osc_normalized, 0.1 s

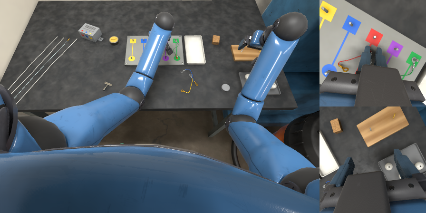R 629 -291 145, 51 -7 -86, -14 -99 0, 94. L 705 135 29, 41 23 -88, 48 -88 0, 14. Camera 88 10 642, 39 7 -92, 17 -98 0

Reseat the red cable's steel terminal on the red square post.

[0.000, 0.000, 0.000, 0.000, 0.000, 0.000, -1.00, 0.001, 0.000, -0.003, 0.000, 0.000, 0.000, 1.00]
